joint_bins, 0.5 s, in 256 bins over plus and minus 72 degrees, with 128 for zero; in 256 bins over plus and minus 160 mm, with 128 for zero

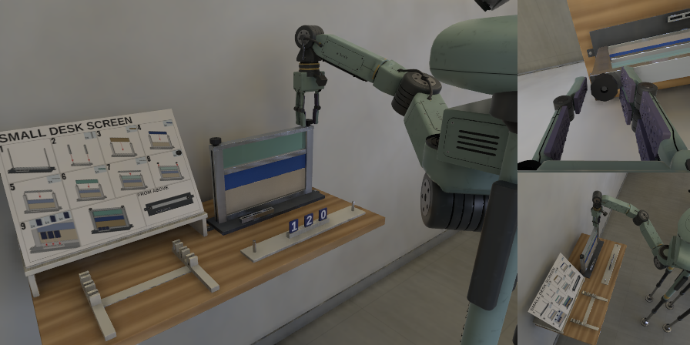R joints 49 111 -75 60 -78 113 -152, 796 -170 1066, 0 0 -100, 21 98 0, 41. Torso joints 614. Base. Camera -51 633 1310, 77 -54 -34, -59 -81 -3

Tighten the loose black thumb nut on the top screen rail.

128 128 128 128 128 128 123 50 128 128 128 128
